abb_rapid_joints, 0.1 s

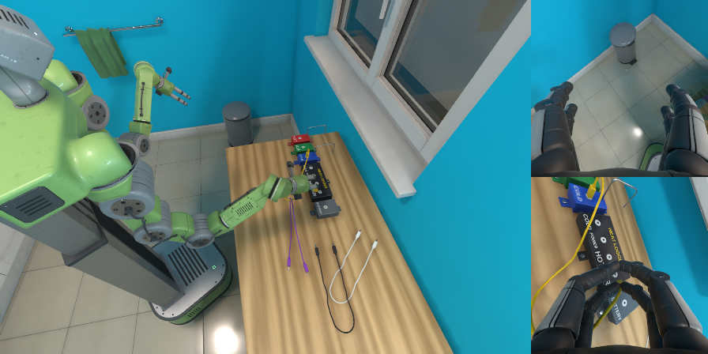R joints 22 -3 27 98 43 -87 45, 621 -338 118, 78 -1 -62, 48 -62 61, 0, tips 18 -4 145, 18 5 145, -18 8 146, -18 -7 146. L joints 38 -16 62 86 41 -121 112, 471 503 177, 45 36 -82, 37 -91 -19, 126, tips 18 74 147, 18 -74 147, -18 -74 147, -18 74 147. Torso joints 616. Base. Camera 136 -668 924, 37 47 -80, 76 -65 -3
T_ROB_R: MoveAbsJ [22.1,-3.0,26.6,98.4,43.0,-87.0,44.7], vmax, fine, tool0;
T_ROB_R: g_MoveTo 0.0;
T_ROB_R: Set_thumb [18.4,-4.4,145.0];
T_ROB_R: Set_index [18.4,4.6,145.4];
T_ROB_R: Set_middle [-18.4,7.7,146.2];
T_ROB_R: Set_ring [-18.4,-7.3,146.4];
T_ROB_L: MoveAbsJ [38.2,-15.6,62.4,86.4,41.5,-121.1,112.3], vmax, fine, tool0;
T_ROB_L: g_MoveTo 126.1;
T_ROB_L: Set_thumb [18.4,74.0,146.6];
T_ROB_L: Set_index [18.4,-74.1,146.5];
T_ROB_L: Set_middle [-18.4,-74.1,146.5];
T_ROB_L: Set_ring [-18.4,74.1,146.5];
Set_torso [615.5];
Set_base [0.0,0.0,0.0];

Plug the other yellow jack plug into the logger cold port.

T_ROB_R: MoveAbsJ [15.1,0.6,27.5,96.5,33.4,-92.5,37.2], vmax, fine, tool0;
T_ROB_R: Set_thumb [18.4,24.4,125.4];
T_ROB_R: Set_index [18.4,-36.2,112.6];
T_ROB_R: Set_middle [-18.4,-34.9,112.5];
T_ROB_R: Set_ring [-18.4,35.6,112.3];
Set_base [-0.1,0.0,0.0];
